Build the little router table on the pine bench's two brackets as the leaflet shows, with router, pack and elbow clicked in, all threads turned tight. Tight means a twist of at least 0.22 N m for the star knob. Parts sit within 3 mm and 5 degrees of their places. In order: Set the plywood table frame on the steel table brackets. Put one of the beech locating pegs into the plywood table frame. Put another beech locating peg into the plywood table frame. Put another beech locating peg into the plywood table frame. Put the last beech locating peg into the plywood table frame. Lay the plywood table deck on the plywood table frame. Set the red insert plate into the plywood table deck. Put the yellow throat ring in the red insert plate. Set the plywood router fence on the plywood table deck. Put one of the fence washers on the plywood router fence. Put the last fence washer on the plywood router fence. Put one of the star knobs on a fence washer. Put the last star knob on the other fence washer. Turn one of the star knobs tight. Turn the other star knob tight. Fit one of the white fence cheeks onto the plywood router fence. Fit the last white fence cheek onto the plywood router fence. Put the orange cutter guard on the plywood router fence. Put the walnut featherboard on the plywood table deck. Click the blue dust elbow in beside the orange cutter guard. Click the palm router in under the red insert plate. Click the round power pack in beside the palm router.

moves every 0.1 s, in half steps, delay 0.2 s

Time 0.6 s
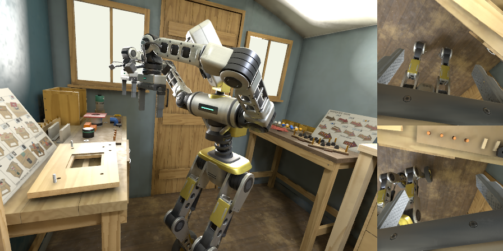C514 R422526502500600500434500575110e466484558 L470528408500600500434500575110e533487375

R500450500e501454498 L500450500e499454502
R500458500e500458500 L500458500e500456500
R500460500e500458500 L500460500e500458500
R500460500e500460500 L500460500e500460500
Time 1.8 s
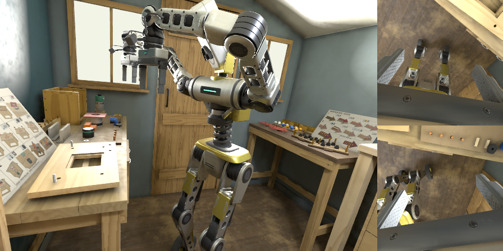C514 R422511502500600500435500576110e466467558 L471513407500600500434500575110e533470375

R466484581499522508460 L541532459
R464480593499526508485 L543534455
R464476600497528508500e533512526 L539530460
R466474600497526508500e533506520 L529522470
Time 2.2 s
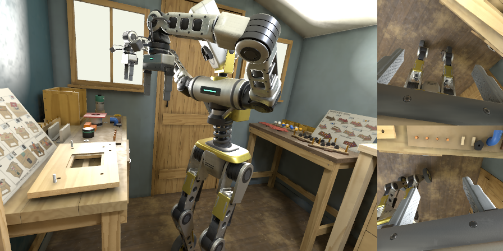C514 R415508518495600500446498584056e470471564 L478519400500600500434500575110e542474367

R466474600497524509500e526504515 L516512484
R468474595497522508500
R473476578500518506500e514494503 L500500500
R480482559500512506500e515480493
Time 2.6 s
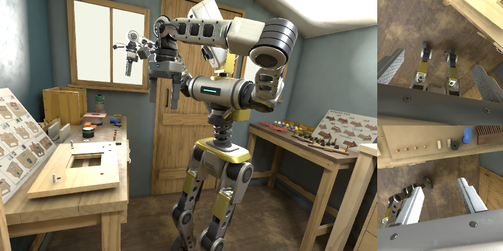C514 R408502539490599498463498593056e476473568 L482522395500600500434500575110e546476363

R489490532e511480491
hold
R498498499
hold
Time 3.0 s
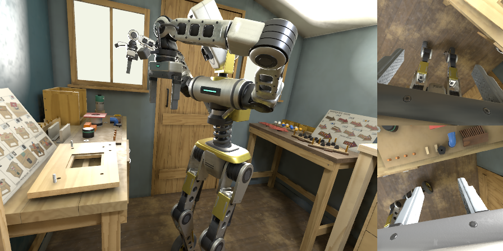C514 R406500547487599498468498595056e478470567 L482522395500600500434500575110e546476363

hold
B502500506
B507500516
B512500528
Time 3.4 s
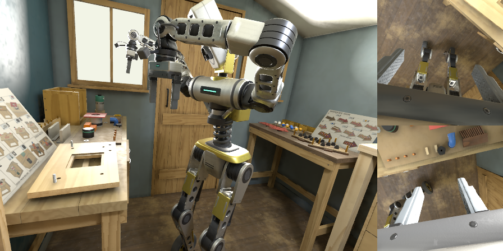C514 R405500546487599498467497594056e477470566 L483522395500600500433500574110e547476363

B516501538
B520501548
R499500497 L503500499 B524501557
B527501565
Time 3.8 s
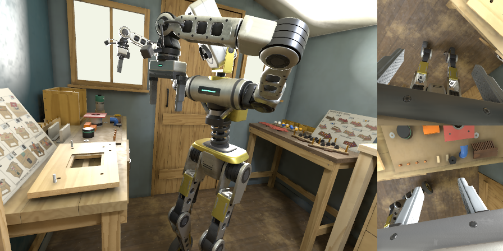C514 R391500521487599496455497589056e463470553 L488522382500600500424500565110e554476359

R499500496 B529502571
L501500498 B531502575
B532503577
B532503579
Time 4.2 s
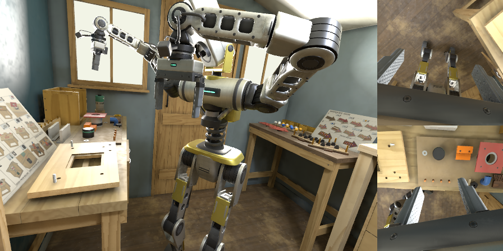C514 R378500483488599494439497579056e440470525 L499522364500600500413500550110e570476354

B532502578
R500500500 B531502576
B530502571
B527502566
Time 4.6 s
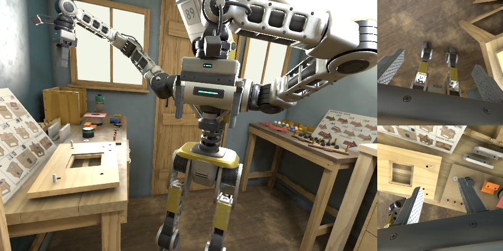C514 R371500432490599492423497563056e421470488 L516522346500600500404500528110e588476352

B524501558
B520501550
B517501540
B512500530
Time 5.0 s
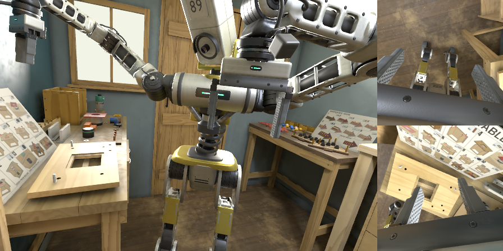C514 R374500394491599490412497548056e414470458 L532522334500600500401500511110e602476354

R501498504 B508500519
R498500506 B502500509
R498500506 L497500501 B495500507
L497500501 B484500517
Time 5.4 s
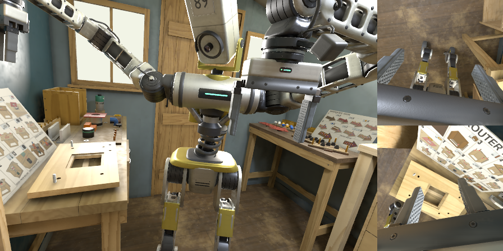C514 R377500380492599490410497542056e412470447 L539522331500600500400500504110e606476355

B473499531
R504498501 L503498503 B462498543
R502498501 B454498554
R500500500 L501498503 B446497563
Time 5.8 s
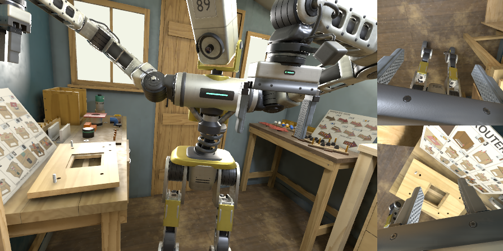C514 R381500379493599489406497535056e411470448 L547522343500600500400500496110e612476373

B441496569
B437496573
B435496576
R500500500 L499500502 B435495576
